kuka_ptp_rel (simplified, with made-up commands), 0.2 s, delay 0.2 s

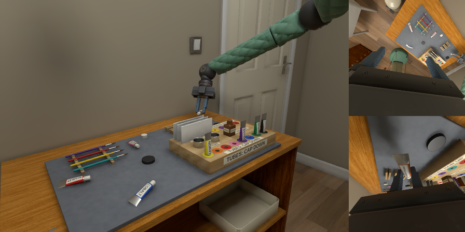R joints 54 70 -81 68 124 -70 69, 696 -690 85, -3 55 -83, -100 -6 -1, 22. L joints 106 20 -90 83 -76 97 -117, 840 -37 625, 0 0 -100, 0 -100 0, 110. Torso joints 873. Camera 327 302 403, 44 -84 -31, -89 -45 -3

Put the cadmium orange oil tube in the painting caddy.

R: PTP_REL {A1 3.35, A2 2.88, A3 -2.73, A4 12.17, A5 -14.61, A6 1.40, A7 7.04}
R: GRIP(19.9)
L: PTP_REL {A1 -0.01, A2 -0.09, A3 -0.01, A4 -0.15, A5 0.00, A6 0.03, A7 -0.06}
